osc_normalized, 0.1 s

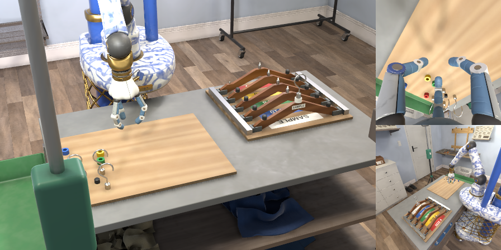R 455 -81 100, 0 2 -100, 98 19 0, 48, tips 0 -32 146, 28 16 146, -28 16 147. Base. Camera 1873 -360 921, -82 28 -51, 33 94 -2

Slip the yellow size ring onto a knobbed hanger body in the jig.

[0.046, -0.142, 0.000, -0.003, 0.003, -0.112, 0.32, 0.000, 0.000, 0.000, 0.000, 0.000, 0.000, 0.000, 0.000, 0.000, 0.000, 0.000, 0.000]
